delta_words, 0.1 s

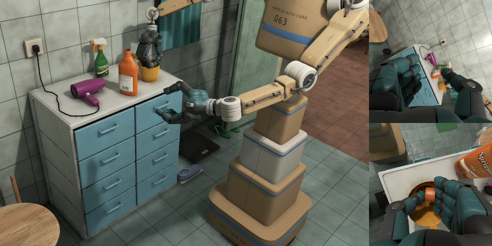R -138 865 1884, 0 93 -38, -87 -18 -45, 18, tips 0 -25 180, 43 19 183, 14 19 183, -14 19 183, -43 19 183. L -18 724 1226, -84 23 49, 5 -87 49, 54, tips 0 42 180, 43 -38 184, 14 -38 184, -14 -38 184, -43 -38 184. Camera 1792, 3 55 83, 100 -6 0

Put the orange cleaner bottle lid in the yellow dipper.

R down 2 tipaway 0 close 16t500510497i500495498m500493497r500494498l500495498 L right 0 close 1t500500500i500500500m500500500r500499500l500500500
